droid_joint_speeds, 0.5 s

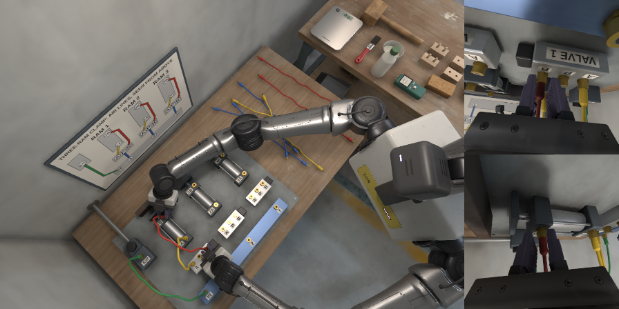R joints 70 24 -61 39 89 -65 -52, 758 -246 93, 32 47 -82, -83 56 0, 19. L joints 77 12 -93 66 88 -45 -13, 656 -50 75, 25 -52 -82, 90 44 0, 19. Torso joints 284. Base. Camera 571 -37 1170, -12 -28 -95, -92 38 0

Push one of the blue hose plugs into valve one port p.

[0.00, 0.58, -0.15, 0.97, -0.08, -0.25, 0.55, 0.79, 0.09, 0.17, -0.05, 0.25, 0.01, -0.01, 0.10, 0.80, -0.001, 0.000, 0.000, 0.000]
